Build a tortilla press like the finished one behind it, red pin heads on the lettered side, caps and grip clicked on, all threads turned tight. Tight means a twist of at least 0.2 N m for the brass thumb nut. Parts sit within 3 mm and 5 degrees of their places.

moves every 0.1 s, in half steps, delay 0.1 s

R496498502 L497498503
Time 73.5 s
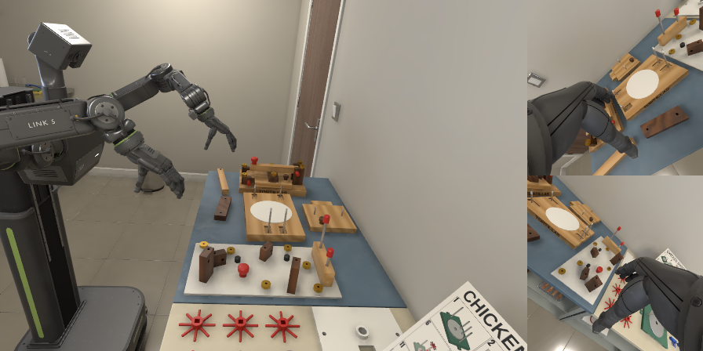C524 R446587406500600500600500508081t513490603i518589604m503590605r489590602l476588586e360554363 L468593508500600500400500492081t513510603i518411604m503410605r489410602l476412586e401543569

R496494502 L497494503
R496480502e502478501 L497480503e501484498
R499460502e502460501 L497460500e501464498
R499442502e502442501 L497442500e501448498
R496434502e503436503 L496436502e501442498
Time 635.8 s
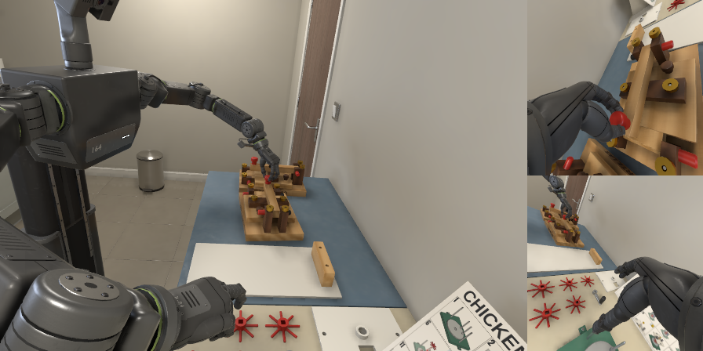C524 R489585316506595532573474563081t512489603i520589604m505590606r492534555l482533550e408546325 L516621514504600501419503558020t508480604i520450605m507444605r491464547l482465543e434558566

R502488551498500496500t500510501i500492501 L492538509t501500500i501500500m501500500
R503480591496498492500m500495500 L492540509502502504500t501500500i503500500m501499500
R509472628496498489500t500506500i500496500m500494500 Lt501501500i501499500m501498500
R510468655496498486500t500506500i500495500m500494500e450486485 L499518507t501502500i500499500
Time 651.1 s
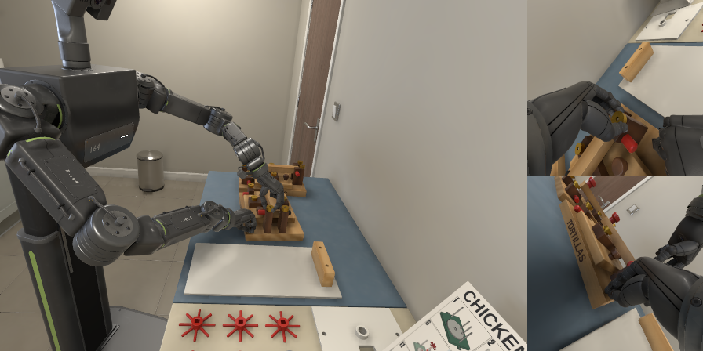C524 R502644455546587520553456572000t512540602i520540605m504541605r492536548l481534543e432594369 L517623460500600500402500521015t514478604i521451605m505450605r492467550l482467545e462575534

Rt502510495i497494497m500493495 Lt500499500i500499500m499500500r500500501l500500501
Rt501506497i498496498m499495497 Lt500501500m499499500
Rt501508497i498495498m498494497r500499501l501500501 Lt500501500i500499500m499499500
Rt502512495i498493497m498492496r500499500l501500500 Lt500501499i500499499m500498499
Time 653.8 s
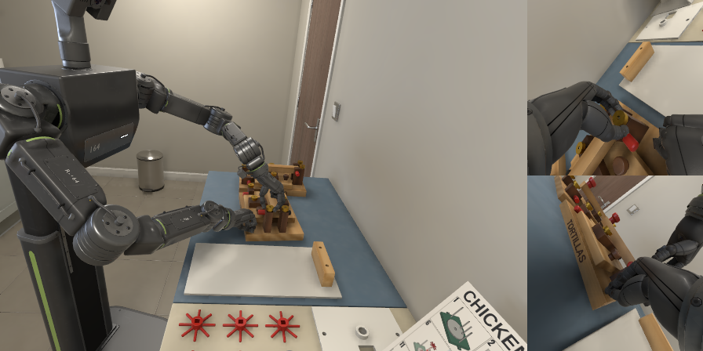C524 R502644455546587520553456572000t512541602i520539605m504540605r491536548l482534544e432594369 L517623460500600500402500521024t513482604i520446605m506446605r491467556l482467550e462575534

Li500500499m500505500
Lt500498500i500502500m500501500
Lt502476494i498512496m499510495r500499498l501500498
Rt502502500i500497499m502497499r500501498l500501498 Lt505459481i496522491m498519489r500500497
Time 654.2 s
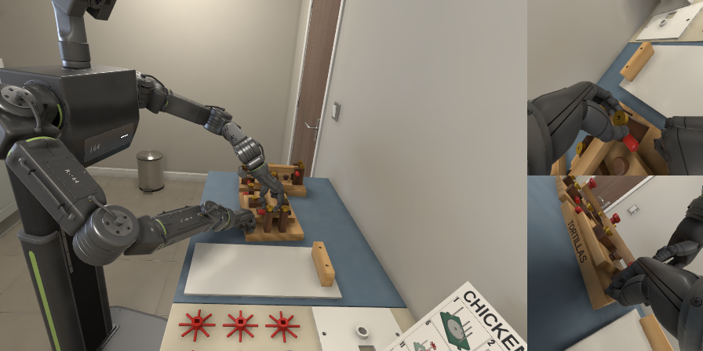C524 R501644455546587520553456572000t511541602i518540605m503540605r491536547l481535543e432594369 L517623460500600500402500521021t513482604i520447606m506448606r491467556l482467550e462575534

Rt501497501i502500500m501500500r500500499l501500500 Lt505461480i496521490m499519488
Rt500497500r500499502l501499501 Lt504463482i494520491m498520489r500500498l501500498
Rt500501499i500499500m500498499r500498504l501498503 Li492517492r500500498
Rt501508496i499495498m500494497r500499503 Lt507462480i491518491m500519490r500500498l501500498
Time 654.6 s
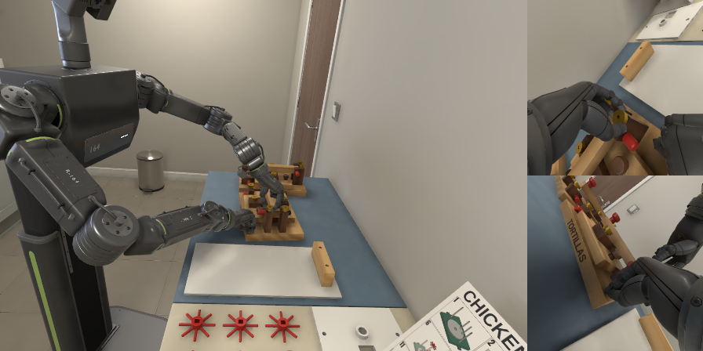C524 R502644455546587519553456572000t512539602i520540605m504541605r492536547l482535543e432594369 L517623460500600500402500521013t511478604i525452605m504451604r491467553l483467548e462575534

Rt502512495i498494497m500493496r499500500 Lt509458476i492523488m499521487r500500498l500500498
Rt502512495i497493496r500501498l500501499 Lt506464483i498523490m500517491r500500498l500500498
Ri497493497m500493496 L502502501500502500500t506460478i496525488m500518490r500500498l500500498
L502502501500516500500t505461479r500499498
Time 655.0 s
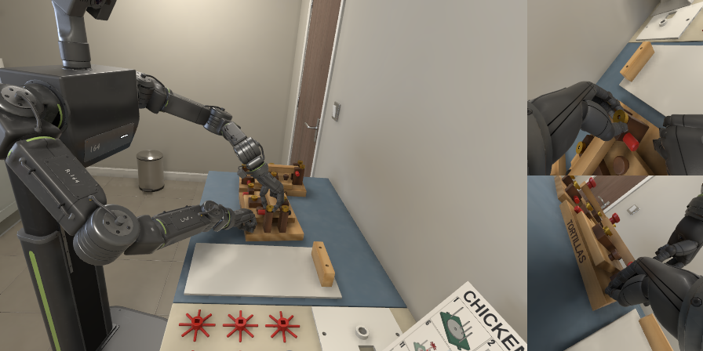C524 R501644456546587520553456572000t512541602i519540604m505540605r491536548l482534544e432594370 L517623461500600500402500521016t513478604i521448606m505451605r492467550l482467545e462575534

R503530497l500500499 L502502501500532500500t504464482i496523489m500516491r500499498l500499499
Rl500500499 L503502500499544502500l500499499
Rt501507497i499495498m499495498r500501498l500501499 L503502503499550502500r500499499
Rt499497500i501499500m499500500l500501499 L503502503500550500500t504461479i496526487m502518490r500499499l500499499
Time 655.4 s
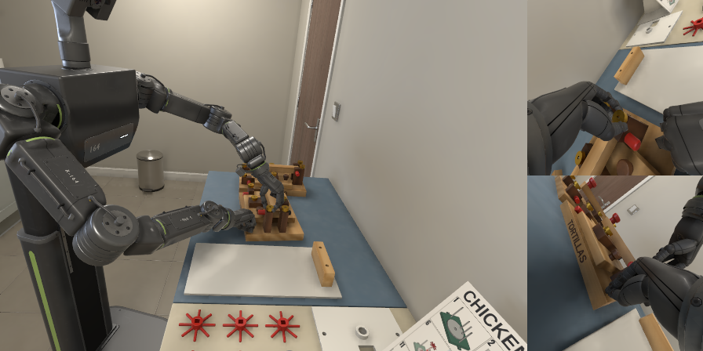C524 R501644455546587520553456572000t513540602i519541605m506540605r492536547l482535543e432594369 L517623460500600500407500537015t514478604i519448606m502452604r492466548l482466544e461574536

Ri501500500r500500501l500500501 L503502503500550500500
Ri501500500m499500500r500499503l501499502 L503502503500550500500t504457474i495529485m502519488r500499499
Rt499498500m499501500l501499503 L502502501499552502500t504458475i494527485m500519488l500499500
Rt499498500r500499502l501499502 L502502501500552500500t503464482i494524488m500516491
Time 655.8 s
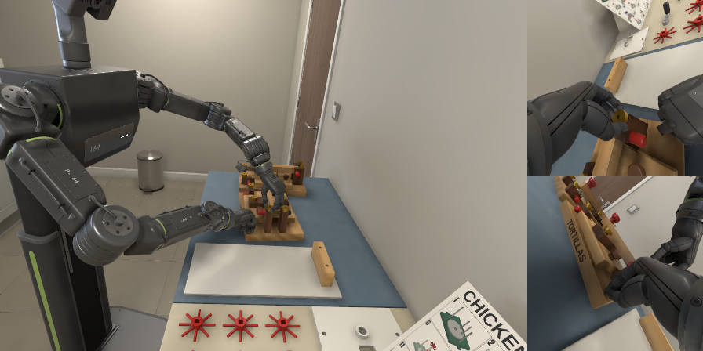C524 R502644455546587520553456572000t512539602i520541605m504540605r492536548l482535544e432594369 L517623460500600500422500562014t514477604i522449606m504452605r492465547l482465543e460571538

Ri501501500r500499502 L502502501500550500500t504463481i494525488m500517490r500499499
Rm500501501 L502502501500550500500t505459477i494527486m500519489
Rl500500501 L502502501500550500500m499518489
Rt499497500 L503502503500552500500t503463481i495525488m500517491
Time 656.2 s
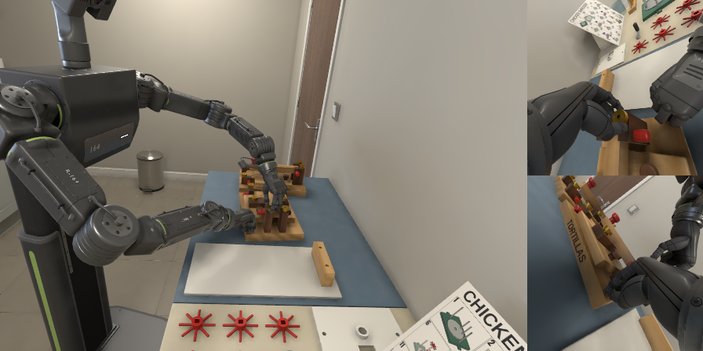C524 R502644455546587520553456572000t512539601i520542605m504541605r492535551l482534545e432594369 L517623460500600500443500582015t513477604i521448606m504452605r492464546l481465543e461569539

L502502504500552500500t504459477i494528486m500519489
L502502504500552500500t505455472i494530483m499521487
L502502504500550500500t506454470i494531482m499522486e514500480
L503502503500550500500
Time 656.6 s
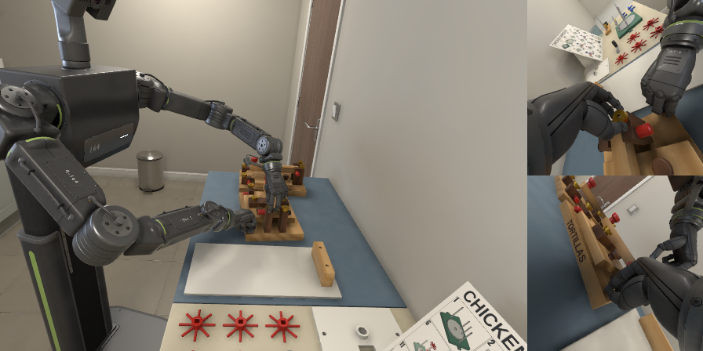C524 R502644455546587520553455572000t512538601i521542605m504540605r492535551l482534546e432594369 L517623460500600500469500595015t513477604i521448606m504452605r492464546l481465543e462570537

L502502504500550500500
L502502504500552500500
L502502504500552500500t505457474i493530484m499520488
L502502504502552501500t505456472i493531482m499521487
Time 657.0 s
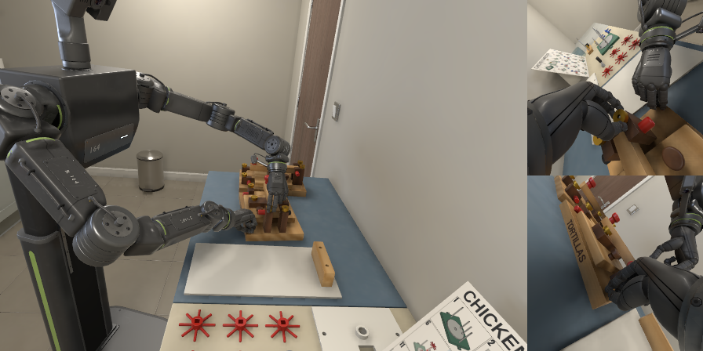C524 R502644455546587520553455572000t512538601i521542605m504540605r492535551l482534546e432594369 L517623460500600499497501600015t513477604i522448606m505451605r492464546l481465543e465570533

Ri500499500 L502502504502550501500t506455470i493532481m499522486
L502502504502550501500m499522486
L502502504500550500500e523486457
Rt499499501 L502502504500546500500t505458475i493530483m499520488
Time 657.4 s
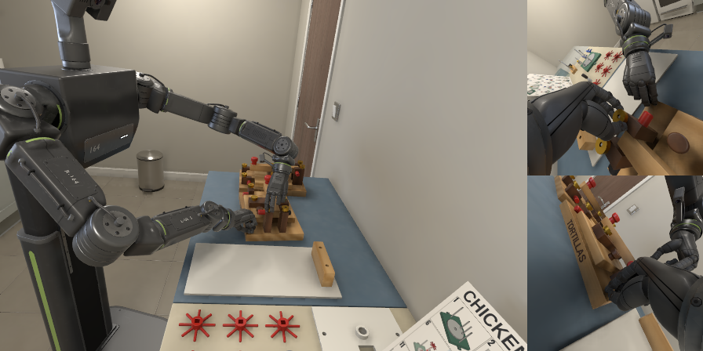C524 R501644455546587520553455572000t512537601i520542605m504540605r492535551l482534546e432594369 L517623460499600500526501597014t513477604i521448606m504451605r492464546l481465543e467571526

L503502505500538500500t504459477e518476466
L502502507501524498500t505458475m499520488
L502502507t506455470i492532480m498522486
hold
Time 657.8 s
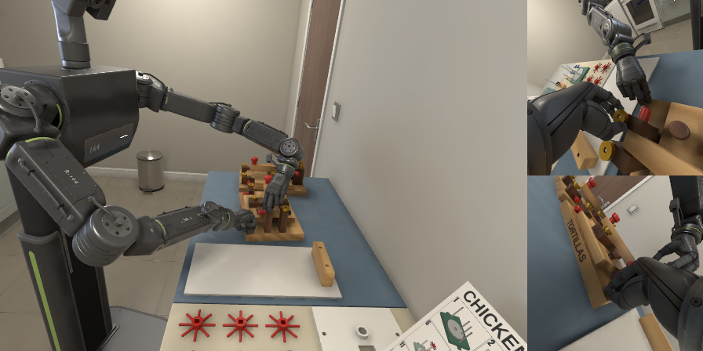C524 R501644455546587520553455572000t512538601i521542606m504540605r492535551l482534546e432594369 L517623460500600499545501590015t513477604i522448606m505451605r492464546l481465543e470568520

Li492532481
hold
L502502504500500500500
hold
Ri500498499
hold
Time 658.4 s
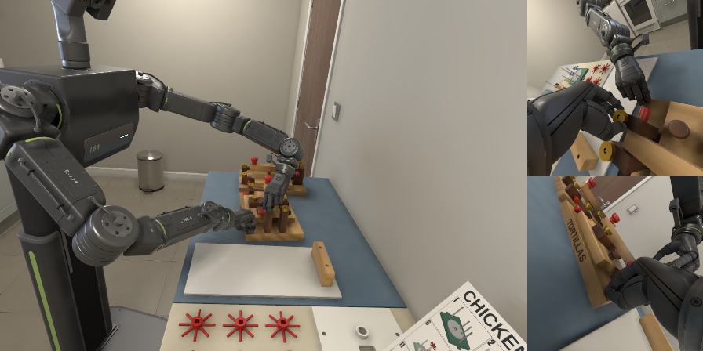C524 R501644455546587520553455572000t512537601i520542605m504540605r492535551l482534546e432594369 L517623460500600499546501589014t512477604i522449606m505451605r492464546l481465543e471568520

hold
L502502504500500500500i493533480
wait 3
L503502505t505467485i495523489m500515492
L505502507502498501500t501491498i499506498m500504498
